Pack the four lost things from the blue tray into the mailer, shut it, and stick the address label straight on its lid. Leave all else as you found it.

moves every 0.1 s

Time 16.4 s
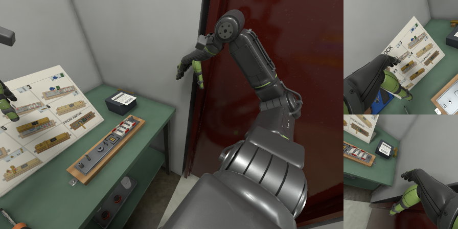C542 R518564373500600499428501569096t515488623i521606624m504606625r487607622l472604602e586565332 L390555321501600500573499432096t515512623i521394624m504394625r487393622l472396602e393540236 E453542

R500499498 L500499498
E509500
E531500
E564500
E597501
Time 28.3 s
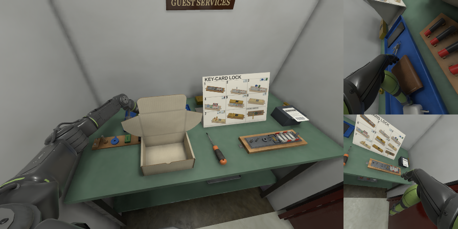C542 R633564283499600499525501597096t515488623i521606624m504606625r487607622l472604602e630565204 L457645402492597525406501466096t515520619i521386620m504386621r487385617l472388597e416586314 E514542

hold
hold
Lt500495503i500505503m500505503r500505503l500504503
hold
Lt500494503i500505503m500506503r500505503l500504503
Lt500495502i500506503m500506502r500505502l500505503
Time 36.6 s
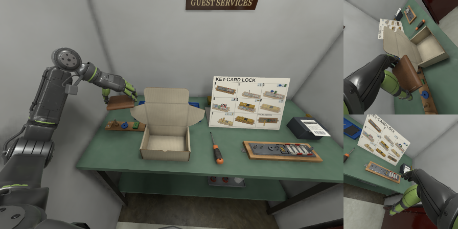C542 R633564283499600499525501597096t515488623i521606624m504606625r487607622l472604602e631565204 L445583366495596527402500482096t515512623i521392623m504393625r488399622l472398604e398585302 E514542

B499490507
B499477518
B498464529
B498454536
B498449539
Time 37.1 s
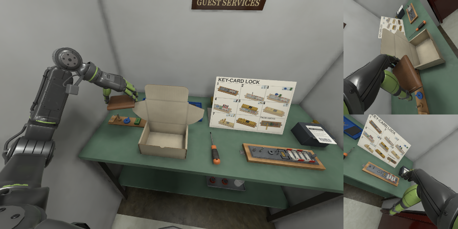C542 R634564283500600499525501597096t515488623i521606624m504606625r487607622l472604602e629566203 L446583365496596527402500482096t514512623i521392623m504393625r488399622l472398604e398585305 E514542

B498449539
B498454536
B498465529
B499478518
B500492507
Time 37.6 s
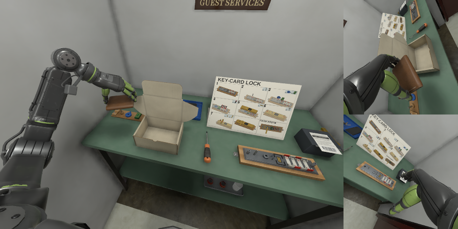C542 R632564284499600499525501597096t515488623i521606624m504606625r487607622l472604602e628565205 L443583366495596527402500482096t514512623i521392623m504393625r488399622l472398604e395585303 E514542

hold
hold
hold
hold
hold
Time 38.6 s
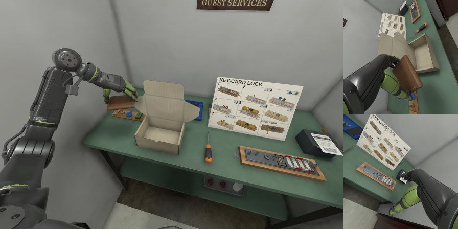C542 R633564283499600499525501597096t515488623i521606624m504606625r487607622l472604602e631565204 L445584366496596527402500482096t514512623i521392623m504393625r488399622l472398604e398585302 E514542

L523519499500505500500
L535529499500507500500
L542537499500508500500
L546540499500508499500
L546540499500509499500
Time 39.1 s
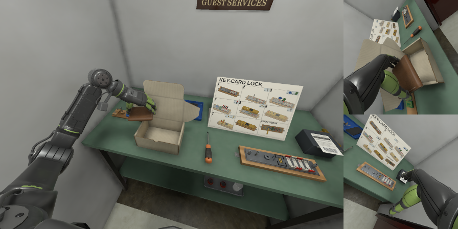C542 R633564283499600499525501597096t515488623i521606624m504606625r487607622l472604602e631565204 L466602366499596526400501495096t514512623i521392623m504393625r488399622l472398604e406594303 E514542

L544538499500509499500t500480504
L542536499500508500500
L534529498500506500500
L523520498500505499500
L511510499
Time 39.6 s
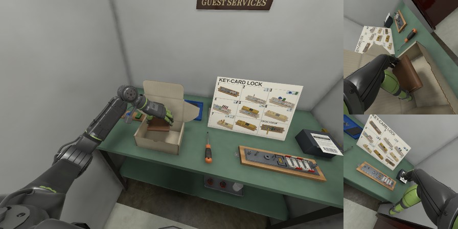C542 R633564283499600499525501597096t515488623i521606624m504606625r487607622l472604602e630565204 L484618365503597525400501508096t514513623i521392623m504394625r488399622l472398604e418602305 E514542

hold
hold
hold
L497513500
L496529501
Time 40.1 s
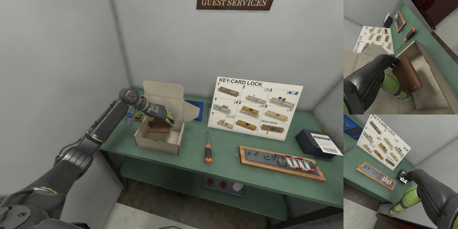C542 R633564283499600499525501597096t515488623i521606624m504606625r487607622l472604602e630565204 L484623366503597525400501508096t514513623i521392623m504394625r488399622l472398604e418603304 E514542

L496538500
L498538499
L499536499
L499532499
L499524499
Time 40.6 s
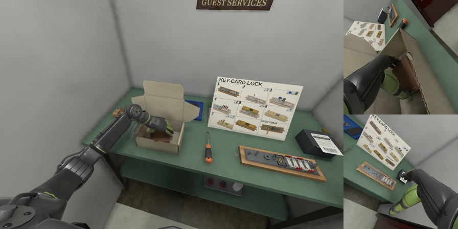C542 R633564283499600499525501597096t515488623i521606624m504606625r487607622l472604602e630565204 L484642366503597525400501508096t514513623i521392623m504394625r488399622l472398604e419609298 E514542

L499517499
L499508499
hold
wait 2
Lt500490503i500506502m499503501
L498499499500500500500t499500500i500501500m500501500
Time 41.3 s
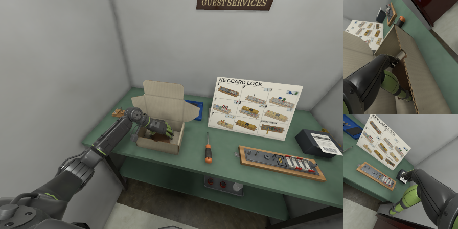C542 R633564283499600499525501597096t515488623i521606624m504606625r487607622l472604602e630565204 L484645366503597526400501508096t514514622i522392623m504393625r488399622l472398604e419610297 E514542

Lt500502500i500498499m500498499r500498500l500498499
L498498500t500503499i500496497m500496497r500495500l500496498
Lt501507496i500489493m500492494r500487495l501493495
L499496500t501509495i499491494m500490494r500486494
L499483499t501505497i499497499m500495498r500491496
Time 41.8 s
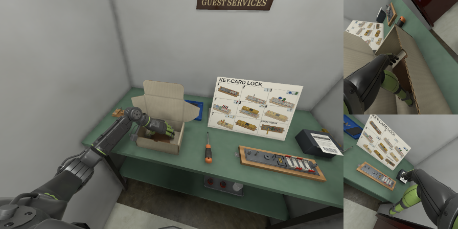C542 R633564283499600499525501597096t515488623i521606624m504606625r487607622l472604602e630565204 L484644366503597526400501508096t514523618i521382617m504383619r488385617l474394601e419610297 E514542

L499466499i500503502m500500501r500497499l499496497
L499450499t501499500
L499443499t500498500r500501500
L499449500i500501500
L499463500t500499500
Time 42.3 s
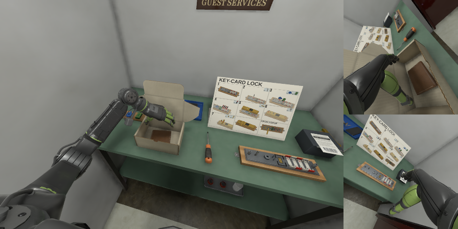C542 R633564283499600499525501597096t515488623i521606624m504606625r487607622l472604602e630565204 L484619366503596526400501508096t515521618i521386619m504385620r488385617l473393600e417603304 E514542

L499481499e504496506
L499493499
hold
hold
hold
B501499506
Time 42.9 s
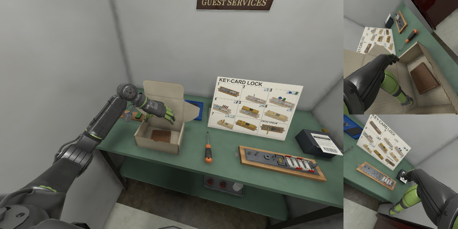C542 R633564283499600499525501597096t515488623i521606624m504606625r487607622l472604602e630565204 L484616366503597526400501508096t515521618i521386619m504385620r488385617l473393600e418601305 E514542

B502497515
B503495527
B505494538
B507492548
B508491556
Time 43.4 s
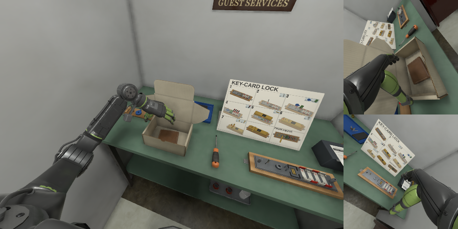C542 R633564283499600499525501597096t515488623i521606624m504606625r487607622l472604602e631565204 L484616366503597526400501508096t515521618i521386619m504385620r488385617l473393600e419601306 E514542

B508489563
B509488569
L498499498 B510488575
B511488578
B511487580
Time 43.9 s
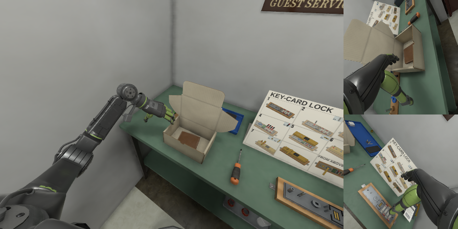C542 R633564283499600499525501597096t515488623i521606624m504606625r487607622l472604602e630565204 L484616366503597526400501508096t515521618i521386619m504385620r488385617l473393600e418601306 E514542

B511487579
B511487578
B511488574
B510488569
B508490563
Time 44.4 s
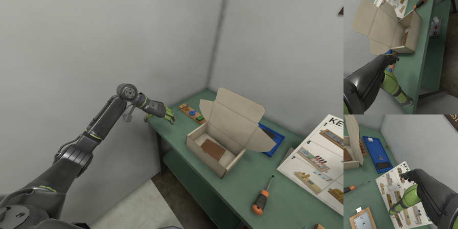C542 R633564283499600499525501597096t515488623i521606624m504606625r487607622l472604602e630565204 L484616366503597526400501508096t515521618i521386619m504385620r488385617l473393600e418601305 E514542

B507491555
B506492546
B505494537
B503496527
B502497515
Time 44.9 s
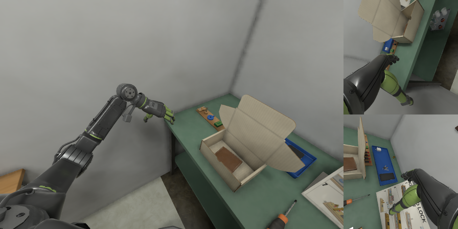C542 R633564283499600499525501597096t515488623i521606624m504606625r487607622l472604602e630565204 L483616366503597526400501508096t515521618i521386619m504385620r488385617l473393600e418601305 E514542

hold
hold
hold
hold
hold
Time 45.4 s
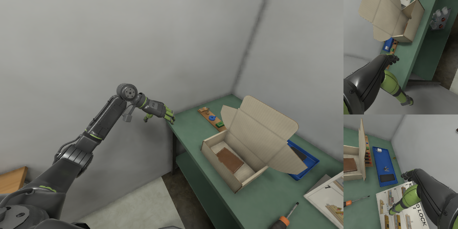C542 R633563283499600499525501597096t515488623i521606624m504606625r487607622l472604602e630565204 L484616366503597526400501508096t515521618i521386619m504385620r488385617l473393600e418601305 E514542

hold
Ri499500500m500496500
Ri497500500m500476497r500484501l500495502
Ri496500500m501450480r500456492l502471507
Ri495500500m502446456r502438465l506442491
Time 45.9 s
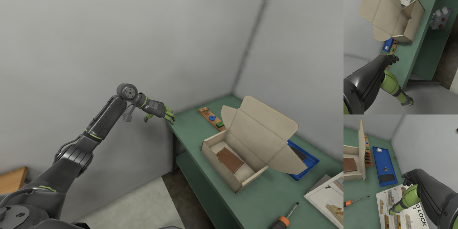C542 R633564283499600499525501597082t515488623i518605624m505566613r487573618l473584609e630565204 L484616366503597526400501508096t515521618i521386619m504385620r488385617l473393600e418601305 E514542

Rm502467457r503454448l507442463
Rm501488475l505469455
Rr501497481l501494468
Rm500499495
Rr500500496l500500495
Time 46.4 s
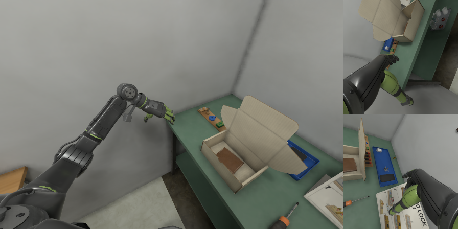C542 R633564283499600499525501597072t515488623i515605624m506544576r490539569l479539561e630565204 L484616366503597526400501508096t515521618i521386619m504385620r488385617l473393600e418601305 E514542

hold
Rr500500498
Rr500501499
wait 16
R498509507501495495500t500503501i500494502
R497521515503490490500t500505502i500493502
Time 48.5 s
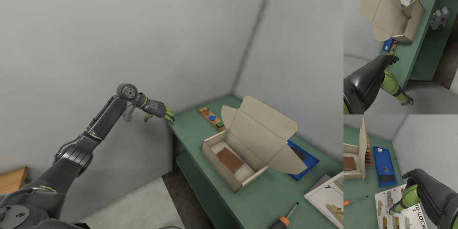C542 R633567285504600500520499598069t515489623i515602625m506544574r490541566l478539559e630566204 L484616366503597526400501508096t515521618i521386619m504385620r488385617l473393600e418601306 E514542

R497532523504487486500
R498540529504484483500t500505500
R500546534504482482500t500507501i500494501m500500499r500500499
R503548536504482482500t500502500i500500499m501500500r500499500
R505545535504485484500m501500500
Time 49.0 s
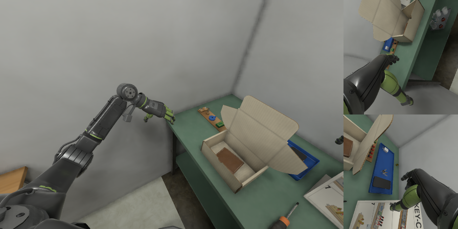C542 R635590303532594512489492599058t515497625i515596626m507544574r490540566l478539559e629573203 L484616366503597526400501508096t515521618i521386619m504385620r488385617l473393600e418601305 E514542

R506539532503487487500i500503499m500500501e505481503
R507534528503489489500m499500500e506475507
R508528522502492491500r500501500e503496511
R507523518502494492500e498523515
R506522518501495493500
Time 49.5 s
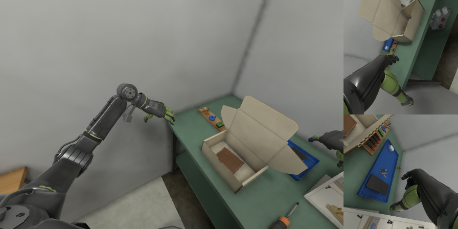C542 R640607316545587521471492595060t515496625i515598625m506544574r490540566l478539559e630571208 L484616366503597526400501508096t515521618i521386619m504385620r488385617l473393600e418601305 E514542

R506521518501495494500
R509530524501492492500
R512540532501490489500
R511538531501491489500
R508529524501493491500
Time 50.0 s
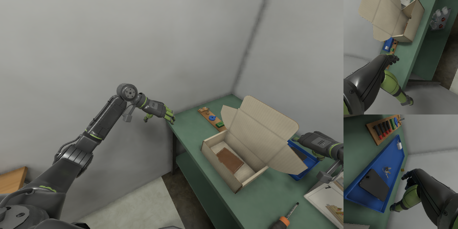C542 R646625331555579529456497590060t515496624i515598625m506544574r490540566l478539559e625588220 L484616366503597526400501508096t515521618i521386619m504385620r488385617l473393600e418601305 E514542

R505515512501496494500
R501504503
hold
hold
hold
hold
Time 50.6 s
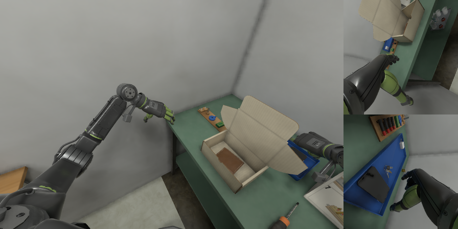C542 R647627333557576531454499589060t515496624i515598625m506544574r490540566l478539559e624590223 L484616366503597526400501508096t515521618i521386619m504385620r488385617l473393600e418601305 E514542

hold
R498497499
hold
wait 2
E494499
E473498
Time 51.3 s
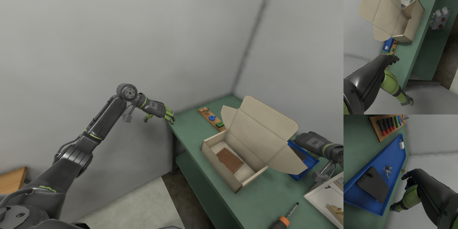C542 R646627334557576531454498589060t515496624i515598625m506544574r490540566l478539559e624590224 L483616366503597526400501507096t515521618i521386619m504385620r488385617l473393600e418601305 E514542

E443495
E418494
E409493
E422494
hold
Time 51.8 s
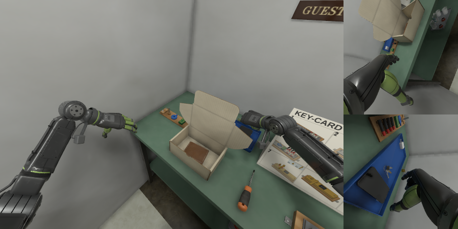C540 R598628380541576549425498566060t515496624i515598625m506544574r490540566l478539559e618591270 L435616350494597525405501470096t515521618i521386619m504385620r488385617l473393600e396602269 E493540

hold
hold
hold
hold
hold
hold
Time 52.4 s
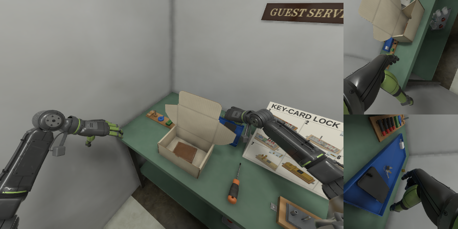C540 R586628387537576553420498559060t515496624i515598625m506544574r490540566l478539559e614591279 L425617344492597525407501463096t515521618i521386619m504385620r488385617l473393600e393602261 E488540

R501514497500499500500
R502529495
R502537495
R501534497
R500527498
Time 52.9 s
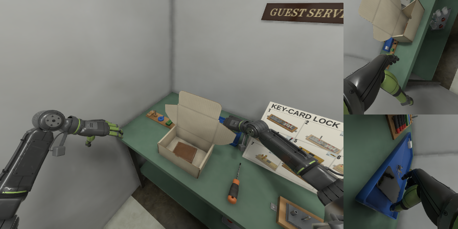C540 R587643386537577553419498559060t515496624i515598625m506544574r490540566l478539559e613596277 L425617344492597525407501463096t515521618i521386619m504385620r488385617l473393600e393602261 E488540

R499518499500499500500
R499508499
hold
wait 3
R500499499
R500501499
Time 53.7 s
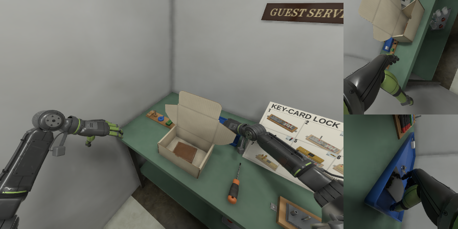C540 R587647386536577553419498558060t515496624i515598625m506544574r490540566l478539559e611597277 L425617344492597525407501463096t515521618i521386619m504385620r488385617l473393600e393602261 E488540

R500503499
R499504499
R499505498
R500498499
hold
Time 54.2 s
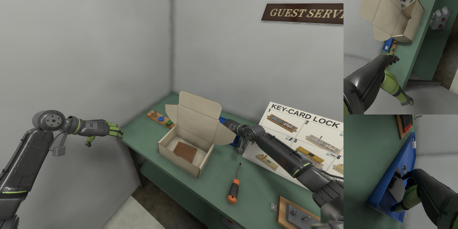C540 R587648386537577553419499558061t513495624i515598625m506544574r490540566l478539559e611598277 L425617344492597525407501463096t515521618i521386619m504385620r488385617l473393600e394602261 E488540

Rt503501500
hold
hold
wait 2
R499500498t502500501
hold
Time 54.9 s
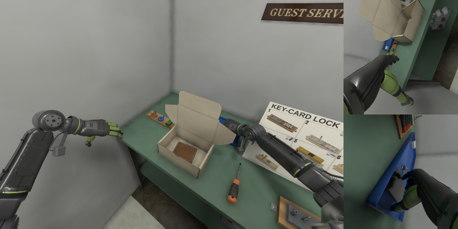C540 R587648386536577553419499558061t514495624i515598625m506544574r490540566l478539559e611598277 L425617344492597525407501463096t515521618i521386619m504385620r488385617l473393600e393602261 E488540

R500500499
R500500499t503500500
hold
Rt503504500i500494500
Rt502504500
Rt502505500i500494500
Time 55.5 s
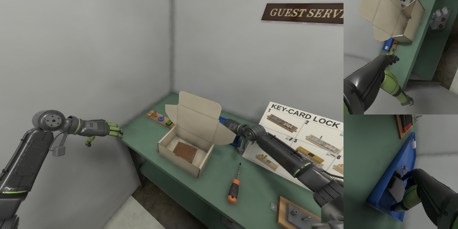C540 R587648386537577553419499558057t513496624i515593625m506544574r490540566l478539559e611598277 L425617344492597525407501463096t515521618i521386619m504385620r488385617l473393600e393602261 E488540

Rt502506500i500499500
Rt502506500
R499501499t502507500
Rt502507500
R499502499t502508501
Rt502508501
Rt503507501
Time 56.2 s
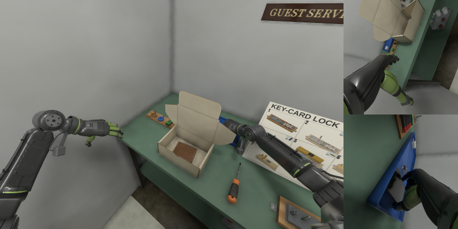C540 R587648386537576553419499558048t511505624i515593625m506544574r490540566l478539559e611598277 L425617344492597525407501463096t515521618i521386619m504385620r488385617l473393600e393602261 E488540

hold
Ri501493501
Rt504516500i501482501m500500497r500500497l500501498
Rt505527498i502471499l501500497
R500502499t505531496i503470497m501500497r500500497l501501497
Rm501500497r500500497l501501498
Rm500500497l501501498
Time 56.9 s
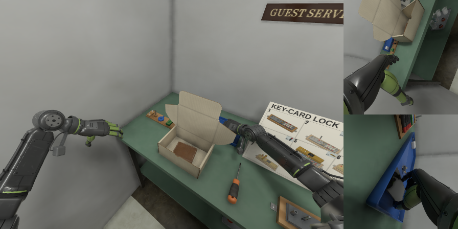C540 R587648386536576553419498558044t511507624i515589626m507544570r490541562l479540556e611598277 L425617344492597525407501463096t515521618i521386619m504385620r488385617l473393600e394602261 E488540

Rm500500497r500500497l500500498
Rm500500497r500500497l500500498
R500501498
R500496498m500500497r499501497l500501498
R500487498
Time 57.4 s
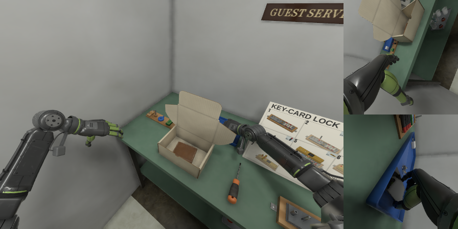C540 R587648386536577553419499558044t512508624i515589626m507544566r490541559l479540553e611597277 L425617344492597525407501463096t515521618i521386619m504385620r488385617l473393600e393602261 E488540

R499472497
R497459496t502530496m500501498r500501499l500501499
R494460492
R493467490
R495482493r500501499l500500499
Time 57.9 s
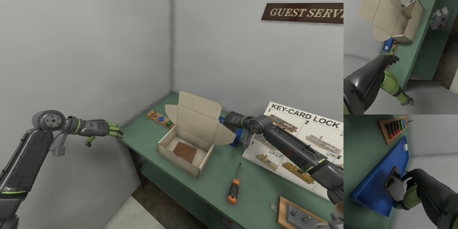C540 R585632383536577553419499558045t514508625i516589626m506545563r490542557l478542551e616591276 L425617344492597525407501463096t515521618i521386619m504385620r488385617l473393600e393602261 E488540

hold
R499498499
hold
R499495499500500501500
R498482498496502504500
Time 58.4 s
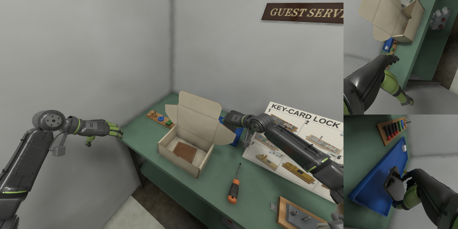C540 R584630383536577553419498558045t514508625i516589626m506545563r490543556l478542551e616590275 L425617344492597525407501463096t515521618i521386619m504385620r488385617l473393600e393602261 E488540

R497466498491505508500
R494449498488507512500t500530495
R492437498486508515500
R492431497484509516500
R492430497484509516500
